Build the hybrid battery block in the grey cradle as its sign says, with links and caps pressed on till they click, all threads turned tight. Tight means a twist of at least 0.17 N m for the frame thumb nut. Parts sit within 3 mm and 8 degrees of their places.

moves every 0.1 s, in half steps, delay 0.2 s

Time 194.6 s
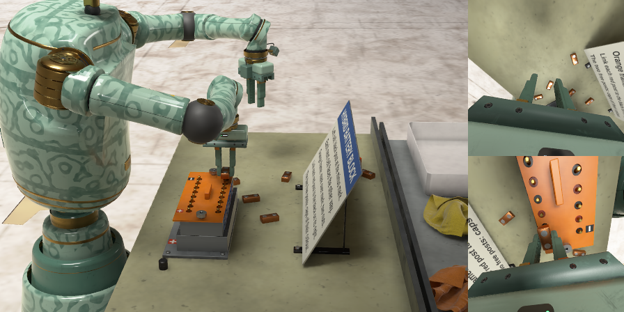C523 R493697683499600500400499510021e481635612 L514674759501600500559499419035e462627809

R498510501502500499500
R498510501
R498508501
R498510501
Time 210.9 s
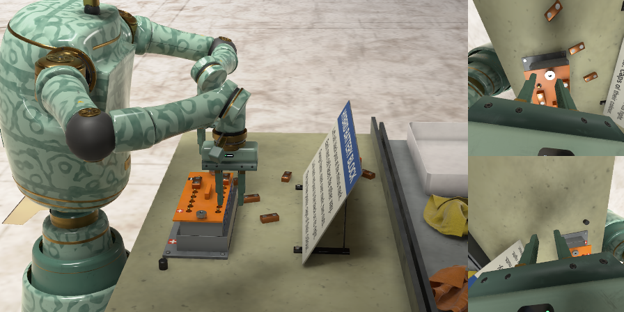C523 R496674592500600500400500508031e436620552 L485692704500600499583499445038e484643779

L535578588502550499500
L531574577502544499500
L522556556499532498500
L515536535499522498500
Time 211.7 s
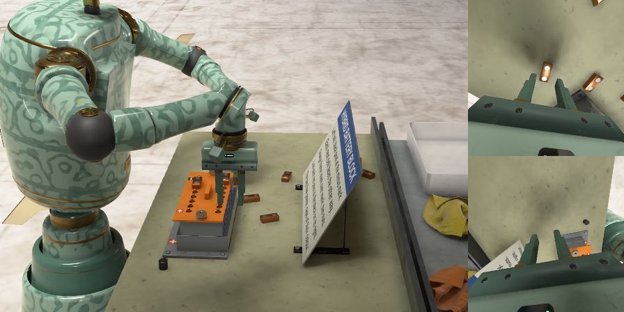C523 R496674592500600500400500508031e436620552 L496714730499600500545500411038e467652795

hold
L500504500500502500500
L499522498
L497540499500504500500
L498544501501504497500
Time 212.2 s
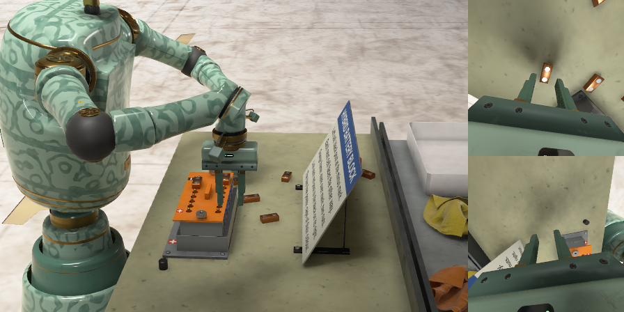C523 R496674592500600500400500508031e436620553 L496716730499600500545500410038e466652795

L498538501
L500524500
L498514501
hold
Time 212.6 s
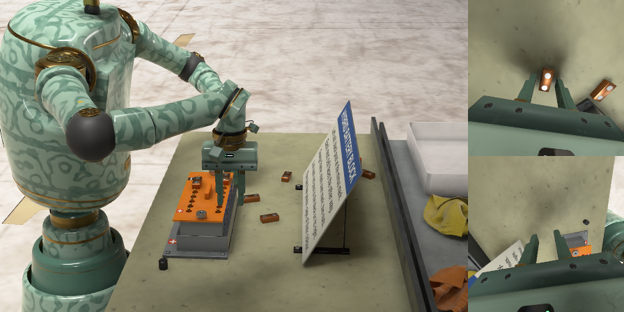C523 R496674592500600500400500508031e436620553 L496724731500600500543500410038e465656794

hold
L499498498500500500462
hold
hold
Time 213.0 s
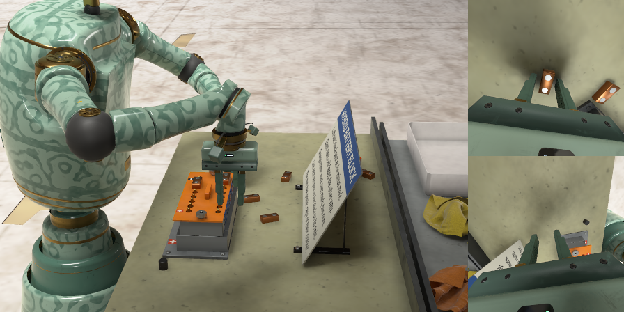C523 R496674592500600500400500508031e436620552 L496725731500600500543500410021e465656794

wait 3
L500476500
L499450498500498500500
L500422484500492500500
L498406462500482500500
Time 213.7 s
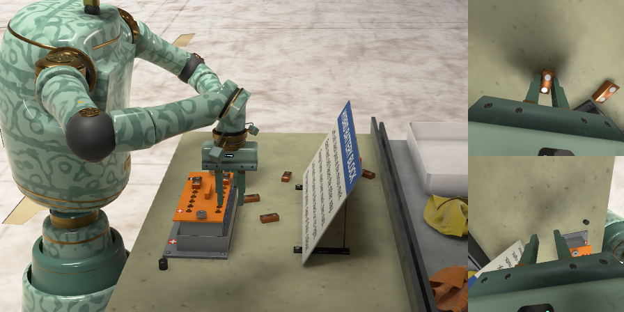C523 R496674592500600500400500508031e436620552 L496722730500600500543500410021e466654794

L496404438501470502500
L492412420501460502500
L493422404501452502500
L492434395500448500500
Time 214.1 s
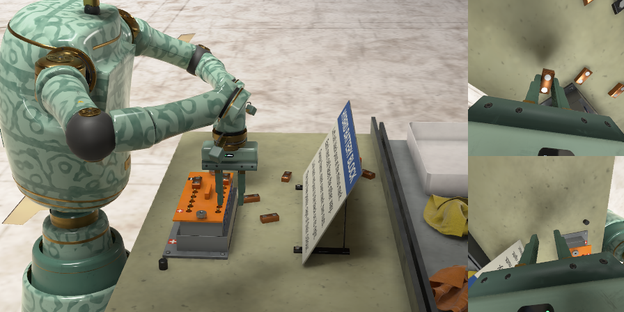C523 R496674592500600500400500508031e436620552 L495704721500600500557500418021e476647788

L492448390500446500500
L491462388500444500500e553472393
L490478387500442500500
L491492388500444500500
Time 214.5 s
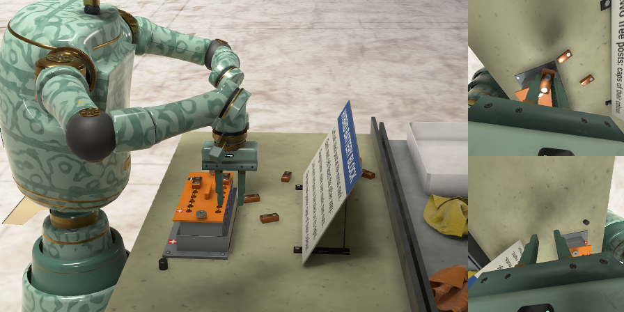C523 R496674592500600500400500508031e436620553 L494691699500600501583500445021e490640767

L491508396498448501500
L491522409498454501500
L495532441497470499500
L499532473499486498500
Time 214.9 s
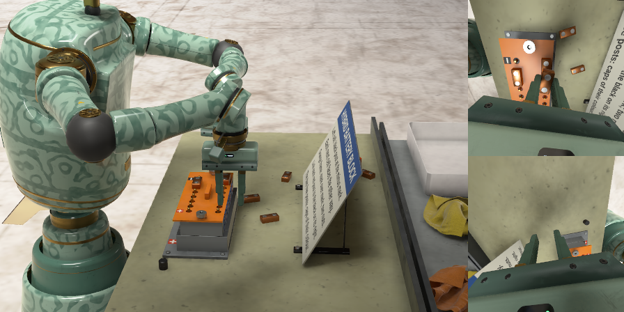C523 R496674592500600500400500508031e436620552 L492691676499600501598501481021e494637745

L498522492
hold
hold
hold
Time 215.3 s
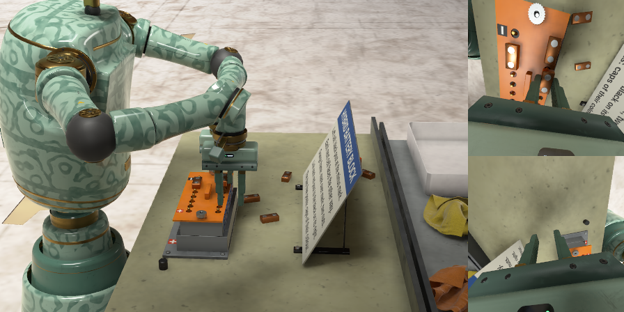C523 R496674592500600500400500508031e436620552 L492697670500600501600500491021e493640742

L499500503498498501500
L499504503
L498508501499500498500e493516504
L498510501499500498500e493516504
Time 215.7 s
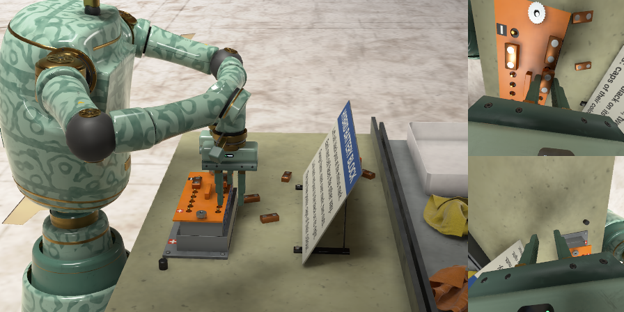C523 R496674592500600500400500508031e436620552 L492697671499600500600501492021e493641742

L498508501
L498510501
L500508500
L500508500
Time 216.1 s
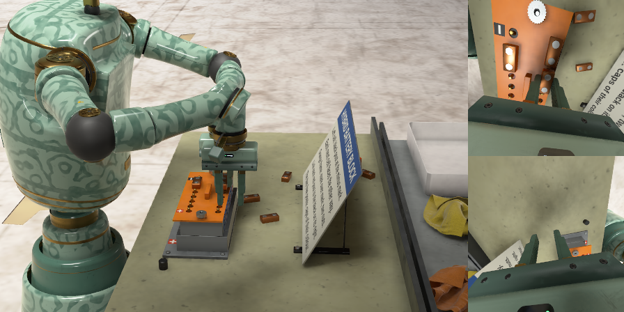C523 R496674592500600500400500508031e436620552 L492699671500600500600500492021e492644743

L500508500
L498510501
L498510501
L498512501
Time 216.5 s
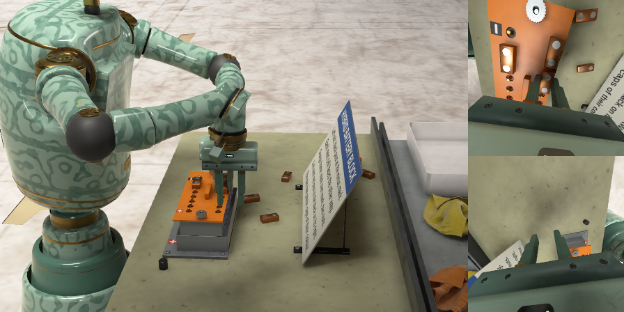C523 R496674592500600500400500508031e436620552 L492701671500600500600500491021e491645742

L498516501
L498522501
L498526501
L498530501
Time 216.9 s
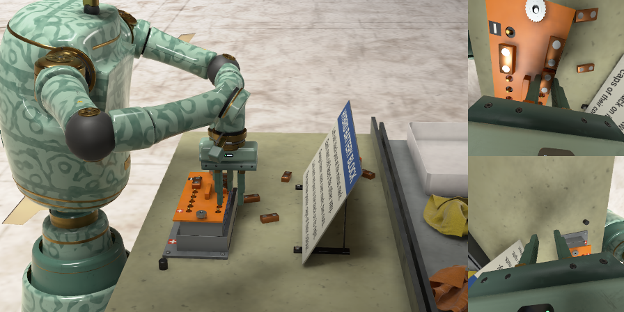C523 R496674592500600500400500508031e436620553 L492701671501600500600499491021e491645742

L500500500500500500500
hold
hold
hold
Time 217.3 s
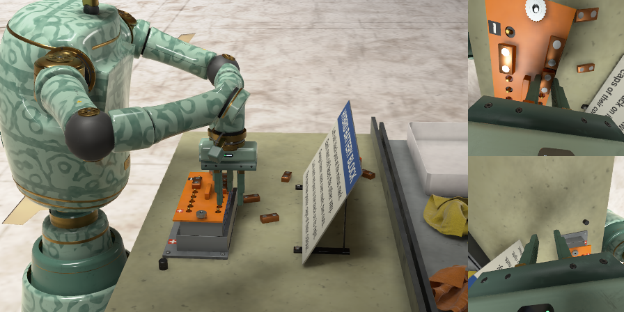C523 R496674592500600500400500508031e436620552 L492702670501600499600499491021e491645742

hold
hold
L499494503
L499490503
hold
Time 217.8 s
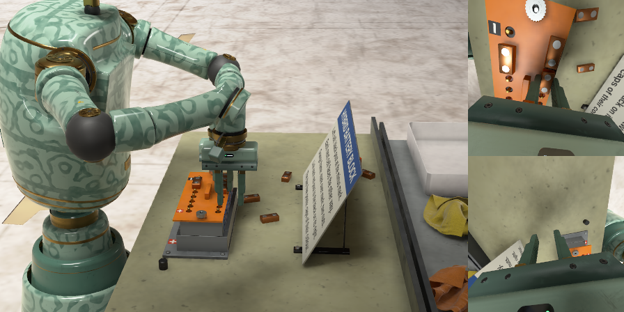C523 R496674592500600500400500508031e436620552 L492702670501600499600499491021e491645742

hold
L498498501
hold
hold
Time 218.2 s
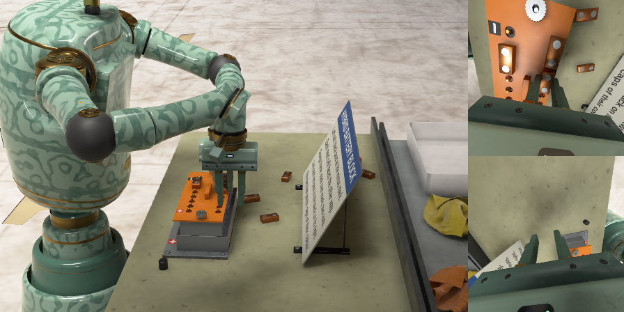C523 R496674592500600500400500508031e436620552 L492702670501600499600499491021e491645742

hold
L498498501500500500510
hold
L499496503
L501482506500502500500
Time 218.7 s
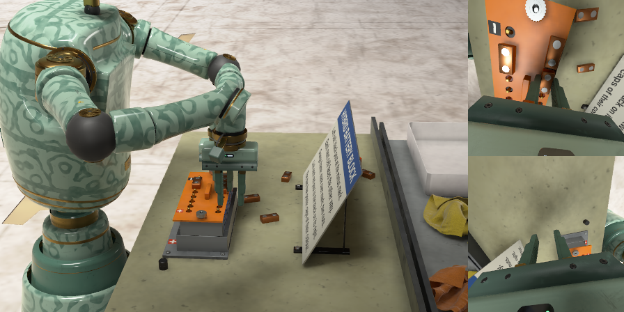C523 R496674592500600500400500508031e436620553 L492702671501600499600499491031e491645742

L505460509500508500507
L513456523500524500500
L523464538500542500500
L529478548501552502500
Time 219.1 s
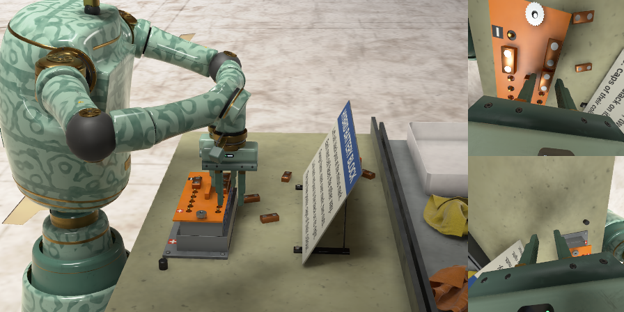C523 R496674592500600500400500508031e436620553 L493696672501600499599499487038e493641745

L530484550501556502500
L530494550500556500500
L531504552499558498500e487524546
L531518552500558500500
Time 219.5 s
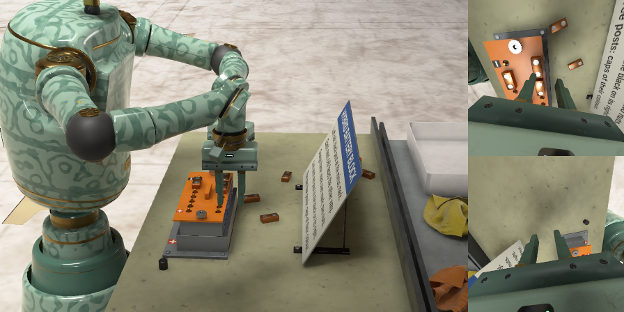C523 R496674592500600500400500508031e436620552 L499692682500600499587500451038e492640755

L531528552500558500500
L530540550500556500500
L530550550501556497500
L528560546501554497500
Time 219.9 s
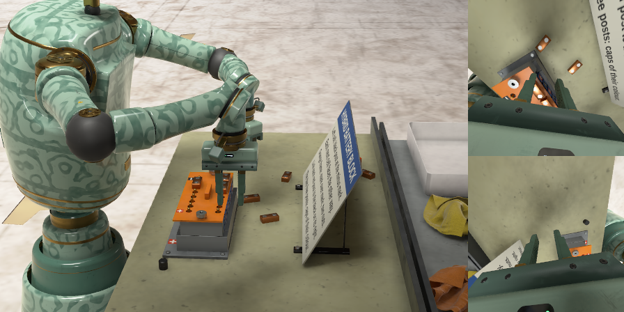C523 R496674592500600500400500508031e436620552 L505696693499600499560500420038e488647764

L526566543499550498500
L517562532500536500500
L509548516500518500500
L502528504499508498500
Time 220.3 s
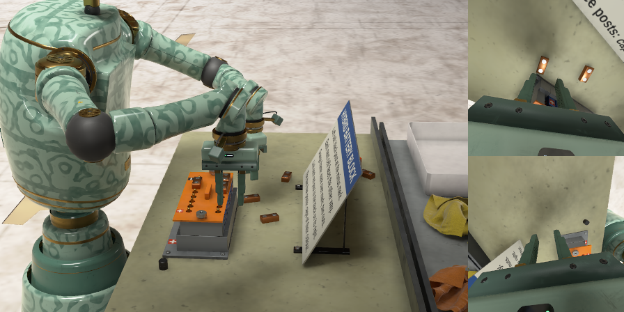C523 R496674592500600500400500508031e436620552 L511709702499600500527500404038e482656768

hold
hold
hold
hold
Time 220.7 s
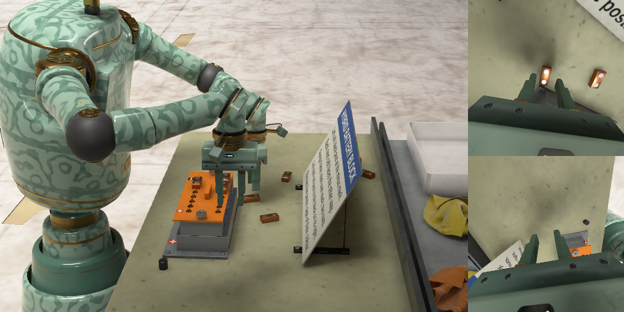C523 R496674592500600500400500508031e436620552 L511714703500600499521499402038e481658768

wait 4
L499520498502498499500
L497540499
L498546501
L498538501
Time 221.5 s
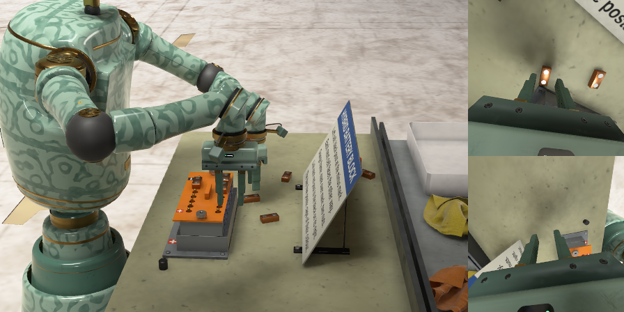C523 R496674592500600500400500508031e436620552 L511717703500600500522500402038e480660767

L498526501
L498514501
hold
L499500498
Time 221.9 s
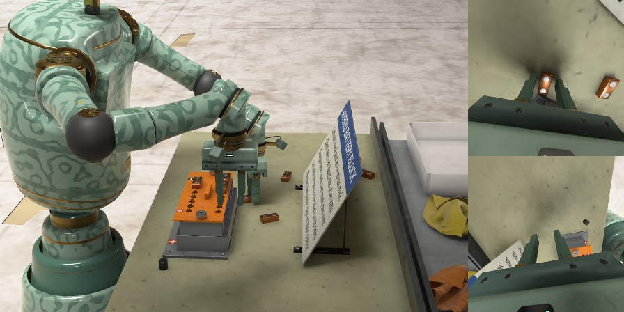C523 R496674592500600500400500508031e436620552 L511724703500600500522500402038e478662767

L499500498500500500462
hold
hold
hold
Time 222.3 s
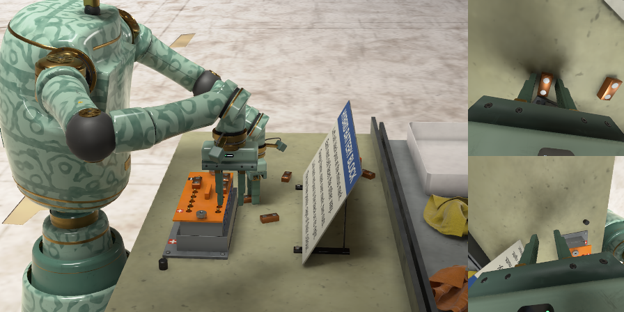C523 R496674592500600500400500508031e436620552 L511725703500600500522500402021e478663766

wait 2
L498474501
L498446501
L496414497500496500500
L488396491501488502500
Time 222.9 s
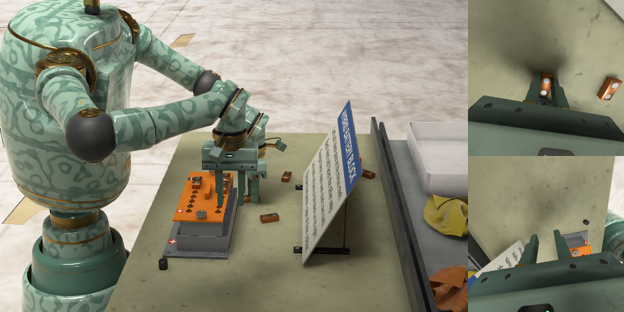C523 R497674592500600500400500508031e436620552 L511721703500600500522500402021e479660767

L476386477501476502500
L462392464501464502500e537438484
L449418453501452502500
L441446446501444502500
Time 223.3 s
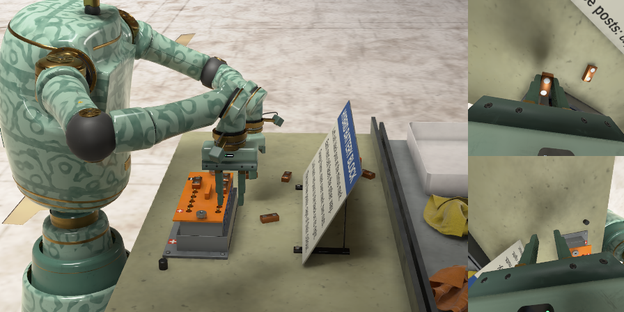C523 R496674592500600500400500508031e436620552 L508700700500600500534500406021e486648767

L439472442501442502500
L439488442501442502500
L437496443501442502500
L439496442500442500500
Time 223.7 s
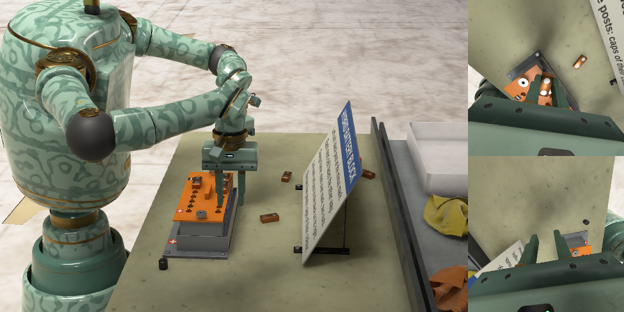C523 R496674592500600500400500508031e436620552 L496691688500600500567500426021e492641758

L439498442500442500500e508490439
L440502444500442500500
L444508448500444500500
L451514452498450501500
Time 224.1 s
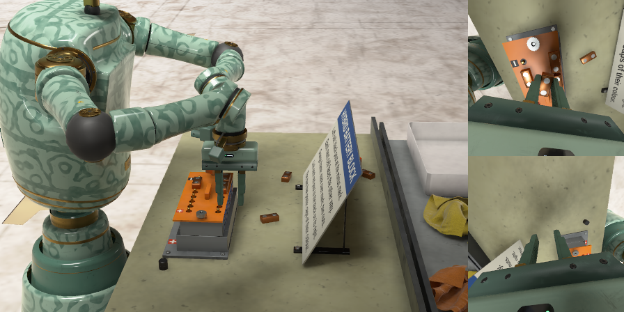C523 R496674592500600500400500508031e436620553 L483691676500600501592501460021e494638745

L464522467498466501500
L479528482498482501500
L492520493500492500500
L497506499
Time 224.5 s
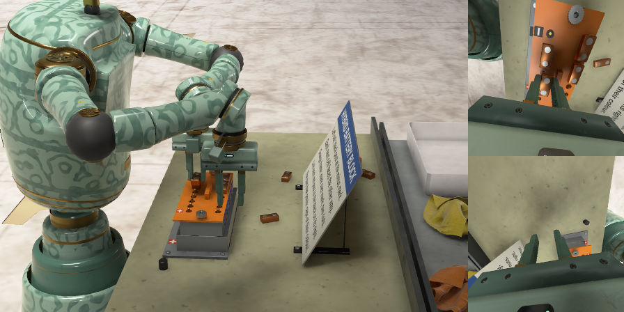C523 R496674592500600500400500508031e436620553 L475695667500600500599500489021e493639736

hold
hold
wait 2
L500500500
L499504498498500501500
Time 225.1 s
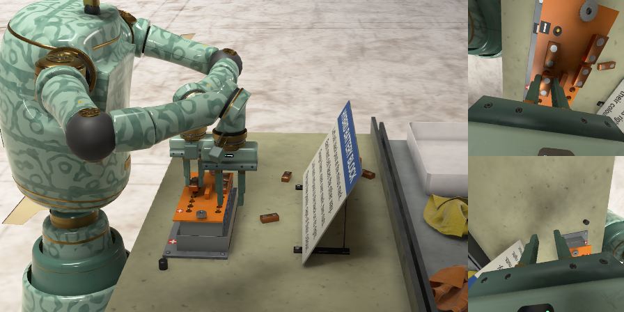C523 R496674592500600500400500508031e436620552 L474697667500600500600500492021e492639736

L497508499
L497510499
L498510501
L500508500
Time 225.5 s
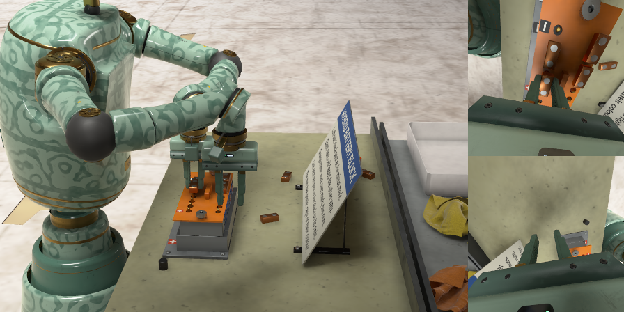C523 R496674592500600500400500508031e436620552 L474699667499600500600501492021e492641736

L500508500497500499500
L500510500
L500510500
L500510500
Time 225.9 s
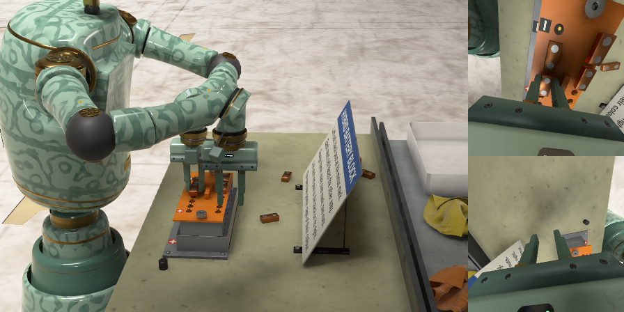C523 R496674592500600500400500508031e436620552 L474701667499600499600500492021e491643737

L500510500
L500514500
L500520500
L500524500
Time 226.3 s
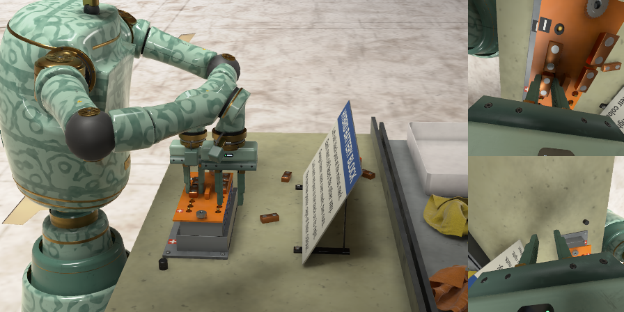C523 R496674592500600500400500508031e436620553 L474701667500600499600500492021e491643737

L500528500
L500500500
hold
hold
